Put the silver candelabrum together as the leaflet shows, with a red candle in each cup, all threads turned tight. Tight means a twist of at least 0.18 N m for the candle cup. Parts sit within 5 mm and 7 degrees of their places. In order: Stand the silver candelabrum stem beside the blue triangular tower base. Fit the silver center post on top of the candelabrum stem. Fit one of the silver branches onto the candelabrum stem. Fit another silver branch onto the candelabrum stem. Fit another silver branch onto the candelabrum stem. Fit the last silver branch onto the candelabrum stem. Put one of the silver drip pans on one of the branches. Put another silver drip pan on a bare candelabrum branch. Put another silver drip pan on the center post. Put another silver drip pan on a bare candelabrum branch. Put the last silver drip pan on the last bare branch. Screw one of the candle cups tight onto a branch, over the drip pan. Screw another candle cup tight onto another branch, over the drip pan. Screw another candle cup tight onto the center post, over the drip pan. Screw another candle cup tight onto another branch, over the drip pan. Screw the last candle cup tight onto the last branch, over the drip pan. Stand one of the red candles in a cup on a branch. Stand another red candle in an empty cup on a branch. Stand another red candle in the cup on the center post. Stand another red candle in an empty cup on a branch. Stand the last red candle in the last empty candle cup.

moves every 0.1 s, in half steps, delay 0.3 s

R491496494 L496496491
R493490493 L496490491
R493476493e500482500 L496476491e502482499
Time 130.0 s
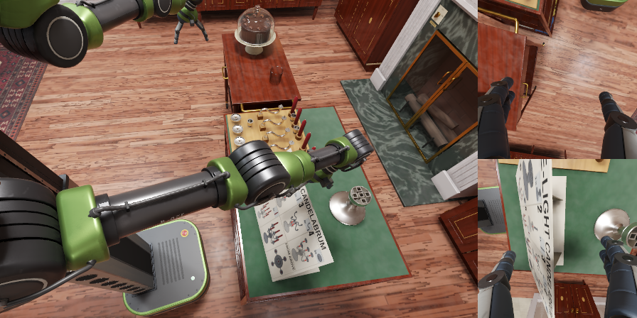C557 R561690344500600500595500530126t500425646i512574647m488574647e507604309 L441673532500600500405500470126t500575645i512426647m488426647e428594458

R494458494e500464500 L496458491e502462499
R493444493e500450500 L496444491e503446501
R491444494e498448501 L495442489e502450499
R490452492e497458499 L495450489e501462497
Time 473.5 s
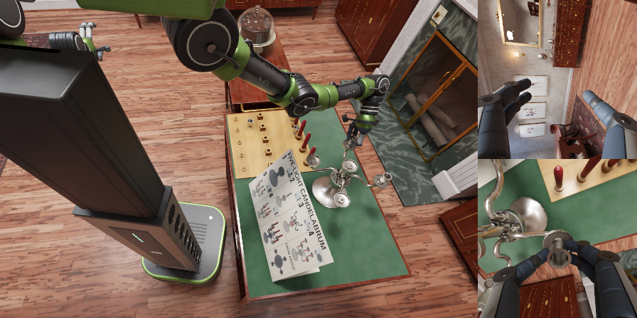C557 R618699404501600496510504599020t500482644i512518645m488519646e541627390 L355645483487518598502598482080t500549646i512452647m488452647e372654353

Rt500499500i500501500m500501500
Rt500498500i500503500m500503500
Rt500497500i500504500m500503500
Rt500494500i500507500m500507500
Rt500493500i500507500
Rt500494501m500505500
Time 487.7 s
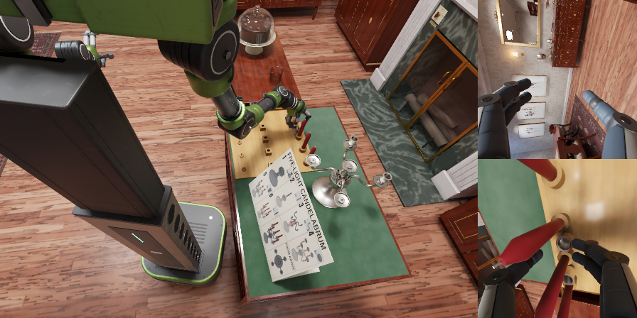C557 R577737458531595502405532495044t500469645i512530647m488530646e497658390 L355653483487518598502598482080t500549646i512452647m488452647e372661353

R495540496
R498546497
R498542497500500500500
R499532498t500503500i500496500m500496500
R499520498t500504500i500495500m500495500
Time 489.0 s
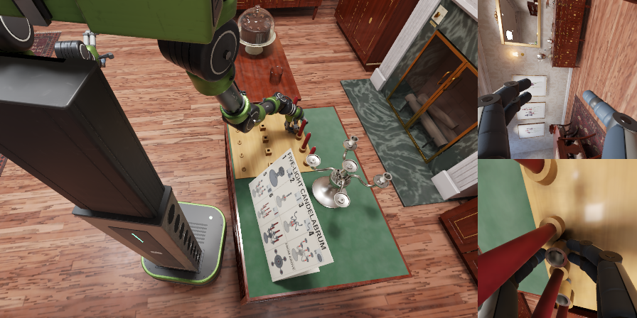C557 R577748458531595502405531494028t500477645i512521647m488522646e501655395 L355653483487518598502598482080t500549646i512452647m488452647e372661353

Rt500509497i500493497m500494498
Rt500511497i500492498
Rm500494498
Ri500491498m500492498
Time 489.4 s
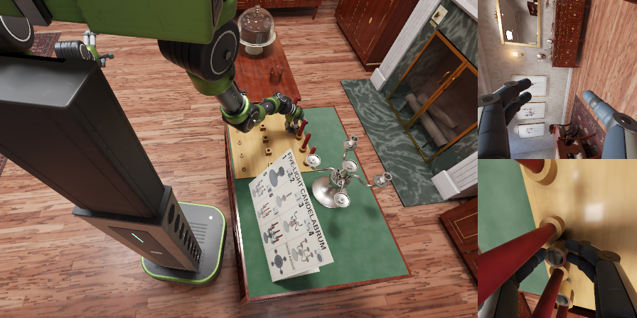C557 R577748458531595502405531494026t500477645i512519646m488520647e501655395 L355653483487518597502598482080t500549646i512452647m488452647e372661353

hold
R499494498t500509497m500491497 L499494498
R499482498i500491497e501482502 L499482498e498484501
R499466498t500510497i500490497m500491497e502464503 L499466498e500466500
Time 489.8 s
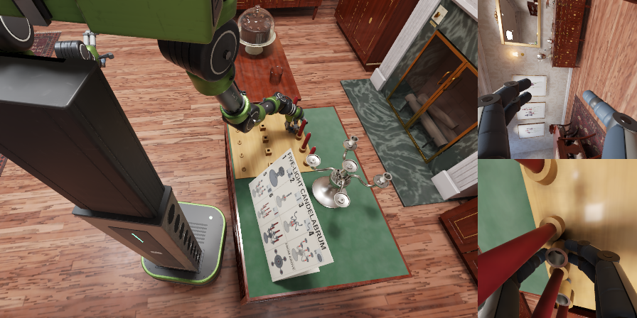C557 R577748458531595502405531494023t500480644i512519646m488520646e501655395 L355653483487518598502598482080t500549646i512452647m488452647e372661353

R499456498e502452503 L498456497e500454500
R499458498i500489496m500490497e502456503 L498462497e500458500
Rt500512496i500488496m500489496e502472503 L498476497
Rt500513496
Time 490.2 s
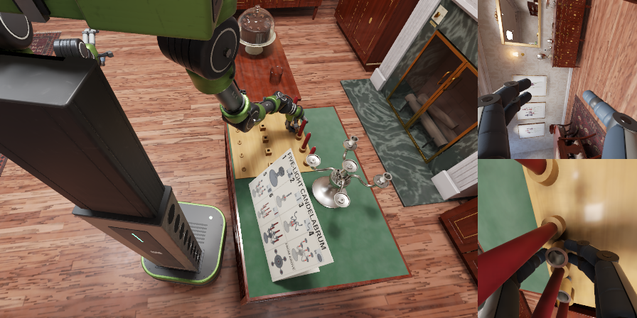C557 R577745458531595502405531494022t500480644i512519647m488519646e501651395 L355649483487518598502598482080t500549646i512452647m488452647e372657353

hold
Rm500489496
Rt500512496
hold
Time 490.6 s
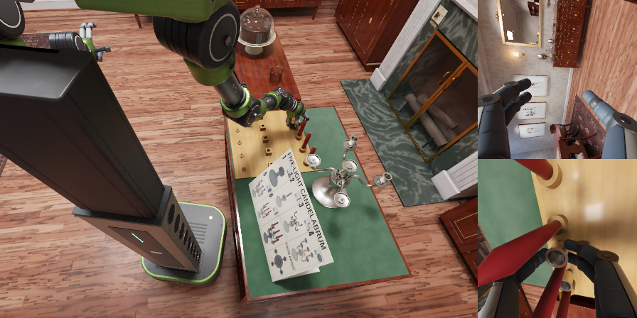C557 R577741458530595502405531494022t500480644i512518647m488519646e501647395 L355646483487518597502598482080t500549646i512452647m488452647e372654353

hold
R498478497
R499456498
R499428498
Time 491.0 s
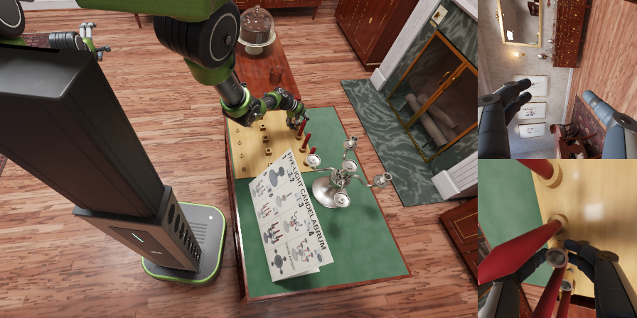C557 R577741458531595502405531494022t500480644i512518647m488519646e501647395 L355646483487518597502598482080t500549646i512452647m488452647e372654353

R498406497500502500500
R498384497500504500500
R498372494500506500500
R506372477500508500500
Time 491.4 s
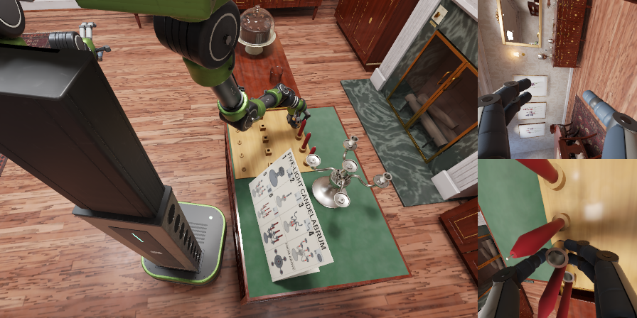C557 R577731458531595502405531494022t500480644i512518647m488519646e498650390 L355646483487518597502598482080t500549646i512452647m488452647e372654353

R517380453500510500500
R529400421500510500500
R539418400500510500500
R545436384500510500500i500487495
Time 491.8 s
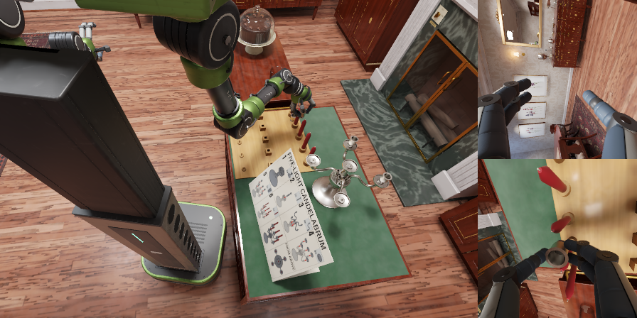C557 R578711455531595501405531498022t500480644i512518647m488519646e494652384 L355646483487518597502598482080t500549646i512452647m488452647e372654353

R548450377500510500500
R547460372500510500500
R547464372499510498500
R547466372499510498500
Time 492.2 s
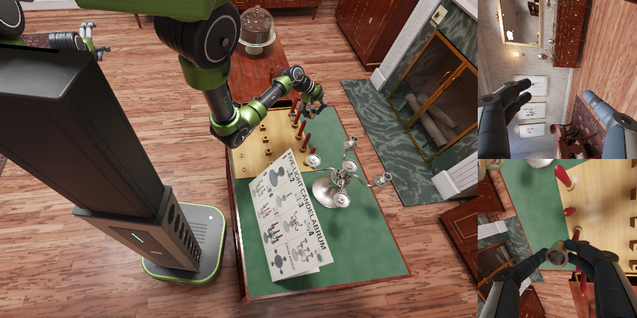C557 R585699437530595499405530504022t500480644i512518646m488519646e491654376 L355645483487518598502598482080t500549646i512452647m488452647e372654353

R547466372499510498500
R549466371499510498500
R549464371500510500500
R547460372500508500500
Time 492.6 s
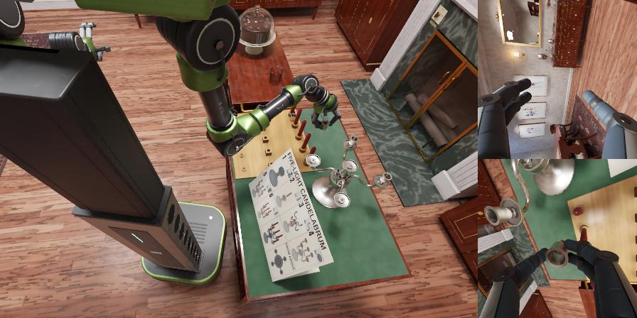C557 R593694416530595498405530509022t500480644i512518646m488519646e489655370 L355646483487518598502598482080t500549646i512452647m488452647e372654353

R547454375500508500500
R545450381499508498500
R541446389499510498500
R534456400
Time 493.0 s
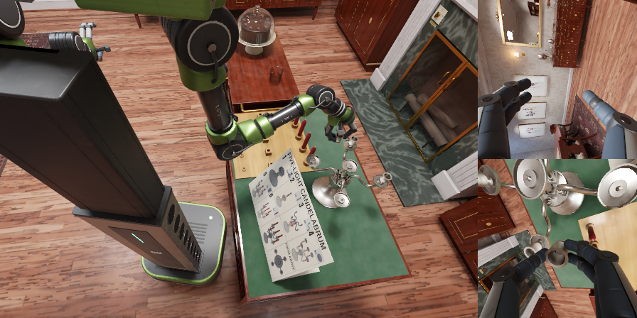C557 R601688396530595497406530514022t500480644i512518646m488519646e490655367 L355646483487518598502598482080t500549646i512452647m488452647e372654353

R526468413497506499500
R514494435
R503514457500504500500
R497518478
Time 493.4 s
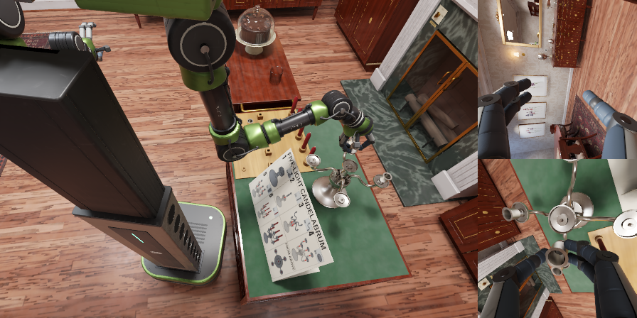C557 R608681379530595495406530518022t500480644i512518646m488519646e493655366 L355645483487518598502598482080t500549646i512452647m488452647e372654353

hold
hold
R496498498499500498500
R499498498
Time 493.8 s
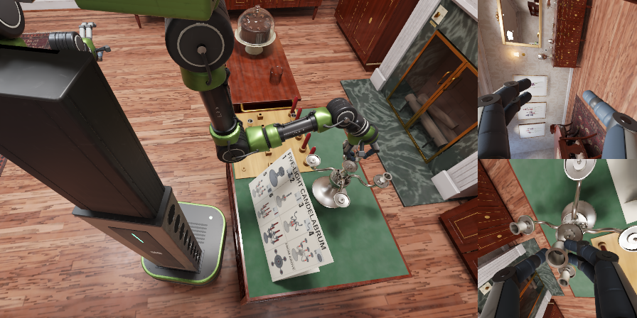C557 R609683374530595494407530519022t500480644i512518646m488519646e493655365 L355645483487518598502598482080t500549646i512452647m488452647e372654353

hold
R499498498
R495500496501500504500
R493506493501500512500
R492510491501500516500
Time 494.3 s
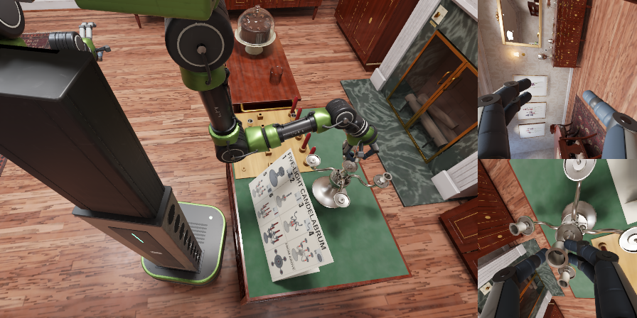C557 R609683374530595494407531519022t500480644i512518646m488519646e493655365 L355646483487518598502598482080t500549646i512452647m488452647e372654353

R492514491499500517500
R493514493499500513500
R497514495
R496512498
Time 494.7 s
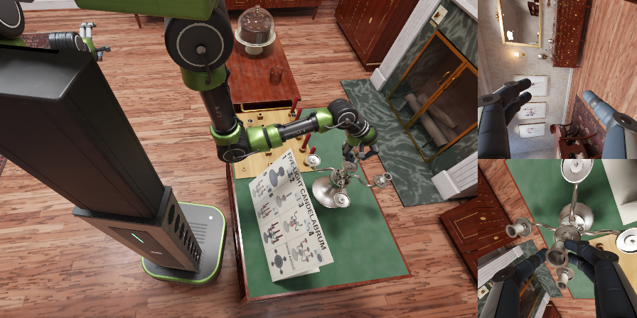C557 R608684373524597494405525519022t500480644i512518646m488519646e495655365 L355646483487518598502598482080t500549646i512452647m488452647e372654353

R496512498
R496512498
R497512499
R499510498
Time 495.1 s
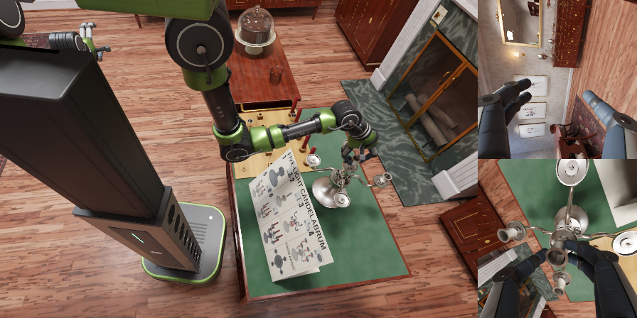C557 R607687372520598494404521519022t500480644i512518646m488519646e496655365 L355645483487518598502598482080t500549646i512452647m488452647e372654353

hold
hold
hold
R499500498500526500500
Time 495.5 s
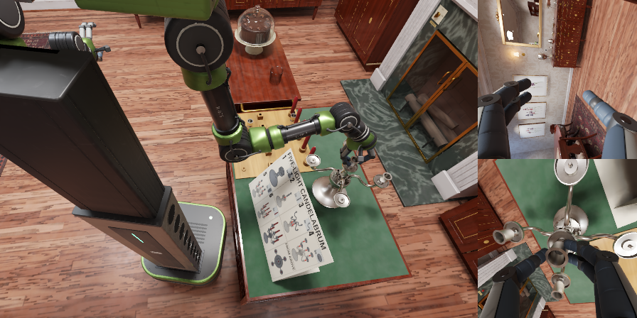C557 R607689372520598494404521519022t500480644i512518646m488519646e495655365 L355645483487518598502598482080t500549646i512452647m488452647e372654353

R499500498500554500500
R500500500500574500500
R500500500500582500500
R500500500499586498500
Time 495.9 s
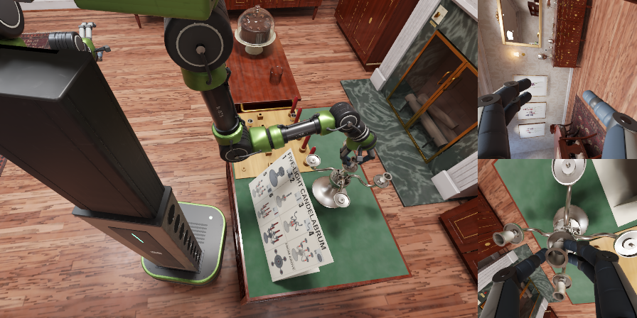C557 R607689372519598492407521530022t500480644i512518646m488519646e497654366 L355646483487518598502598482080t500549646i512452647m488452647e372654353

R500500500499586498500
R500500500499586498500
R500500500500586500500
R499500498498586501500
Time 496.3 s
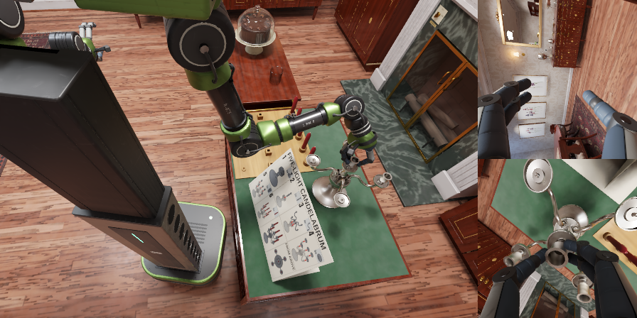C557 R607689372514598484431521569022t500480644i512518646m488519646e505652370 L355646483487518598502598482080t500549646i512452647m488452647e372654353

R501500497498582501500t500508497i500490496m500491497
R501500497498560501500t500503499i500497499m500497499
Rt500499500i500501500m500501500
Rt500498500i500502500m500502500
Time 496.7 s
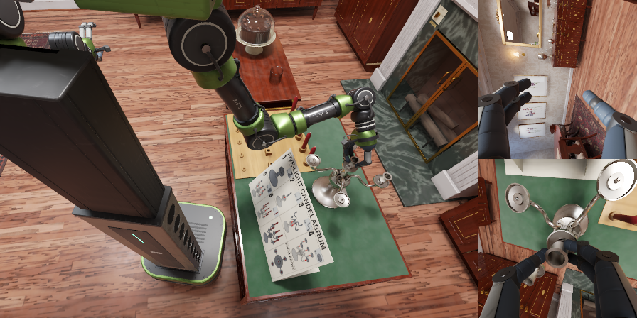C557 R607689372505598479471521593022t500480644i512518646m488519646e517647375 L355646483487518598502598482080t500549646i512452647m488452647e372654353

Rt500497500i500503500m500503500
Rt500496500i500504500m500504500
Rt500491500i500512500m500510500
Ri500510500
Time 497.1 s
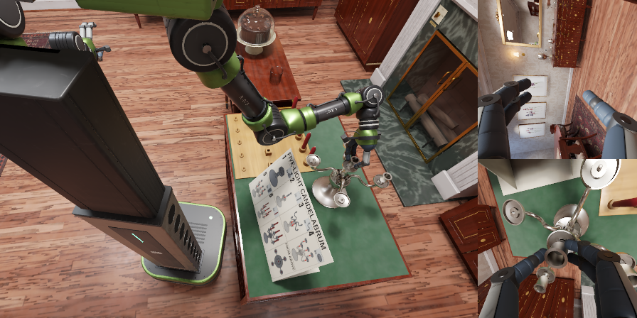C557 R607689372501598478485522596027t500477644i512520646m488521646e521645376 L355646483487518597502598482080t500549646i512452647m488452647e372654353

Rt500495501
Rt500498501
hold
hold
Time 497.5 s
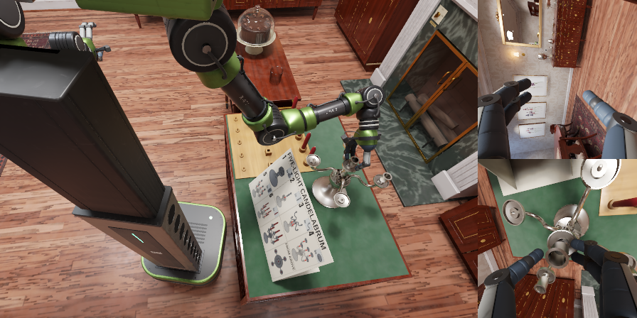C557 R607689372501598478485522596045t500469645i512530646m488530646e521645376 L355645483487518598502598482080t500549646i512452647m488452647e372654353

hold
hold
R494498499
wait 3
R498496497503488501500t500501500
R498496497506474501500i500499500m500499500
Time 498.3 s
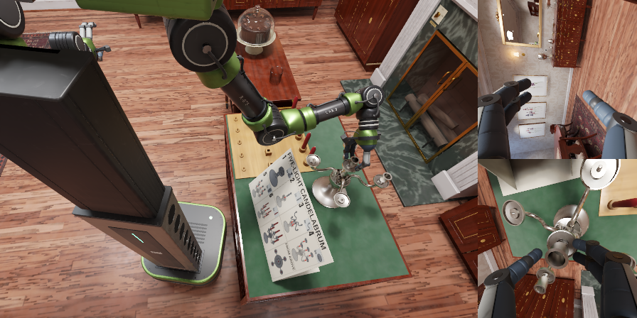C557 R607689372501598478485522596046t500468646i512531646m488531646e521645376 L355646483487518597502598482080t500549646i512452647m488452647e372654353

R497498495508456502500
R495498496510442501500
R496498498511432502500
R496498498512426504500
R498498497511422505500
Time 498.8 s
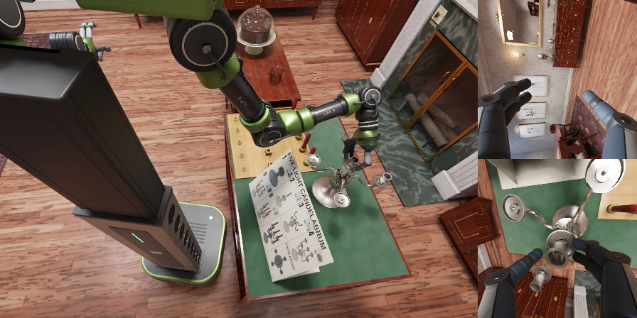C557 R607689372503598482469518593045t500469646i512531646m488530646e516648374 L355646483487518597502598482080t500549646i512452647m488452647e372654353

R499498496509422506500
R501498497510422508500
R501498497510422508500
R501498497508424509500
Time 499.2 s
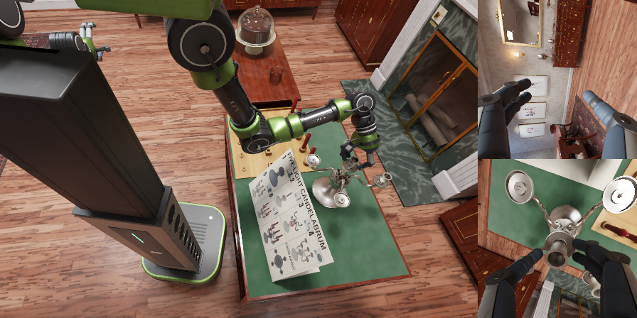C557 R607689372506599490433511573045t500469646i512530646m488530646e508651370 L355646483487518597502598482080t500549646i512452647m488452647e372654353

R501496497507428507500
R501496497504438507500
R501498497503452505500
R499498498502468503500
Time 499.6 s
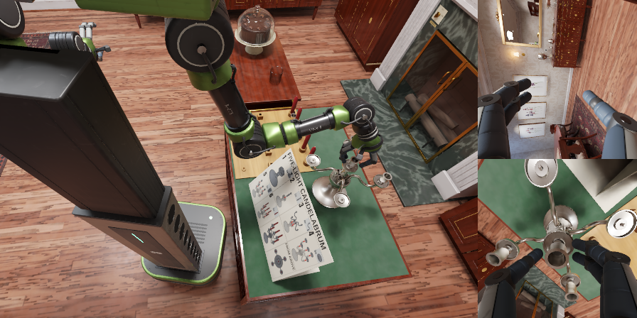C557 R607689372503600498407504538045t500469646i512530646m488530646e506652367 L355645483487518598502598482080t500549646i512452647m488452647e372654353

hold
hold
hold
hold
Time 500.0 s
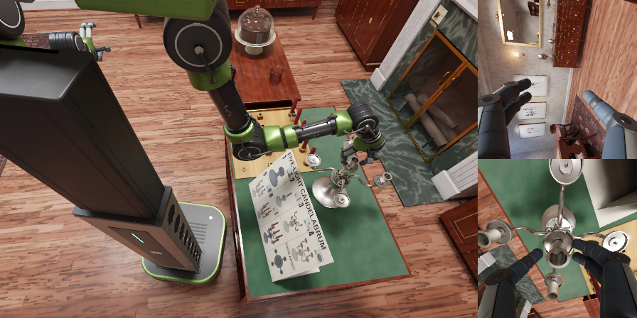C557 R607689372500600500401500512045t500469646i512530646m488530646e506652365 L355645483487518598502598482080t500549646i512452647m488452647e372654353

R500498500t500504500i500496500m500496500
R500500500498502501500t500505500
Rt500505500i500496500m500496500
Rt500505500i500496500m500496500
Ri500496500m500496500
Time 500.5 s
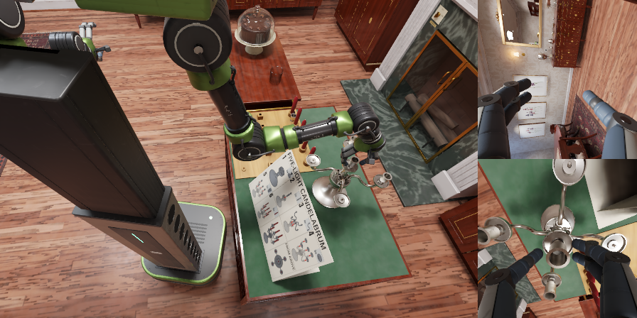C557 R607689372500600500401500511041t500471646i512529646m488528646e506652365 L355645483487518598502598482080t500549646i512452647m488452647e372654353

Rt500503499i500498500m500498500
Rt500511496i500493498m500493498
R497498499500502500500t500503500i500496500m500496500
R497498499500508500500t500497501i500497501m500497501
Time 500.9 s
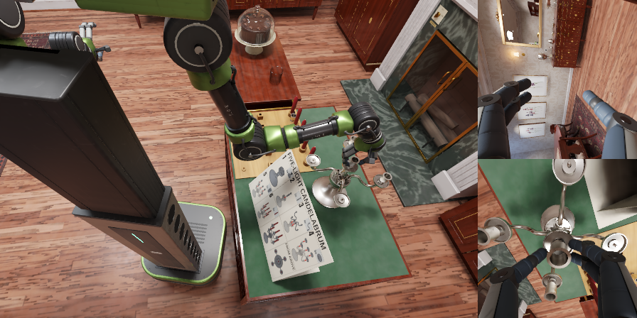C557 R608690372500600499401500512031t500476645i512524646m488524646e506652366 L355645483487518598502598482080t500549646i512452647m488452647e372654353

R497498499500522500500t500503500i500497500m500497500
R498498497500556500500t500516494i500490497m500490497
R498498497500590500500t500525489i500483493m500483493
R498498497500614500500t500519491i500484494m500485494
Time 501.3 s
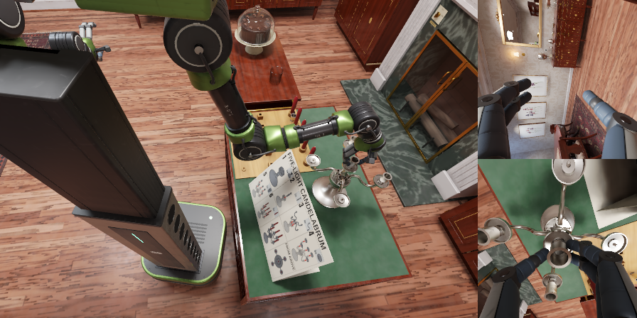C557 R608689373499600499401500514026t500478645i512521646m488520646e507652366 L355645483487518598502598482080t500549646i512452647m488452647e372654353

R498498497499626498500t500517493
R499496496499630498500t500516494i500485495m500486495
R499496496496630498500t500515494
R498496497497630499500t500515495m500487496
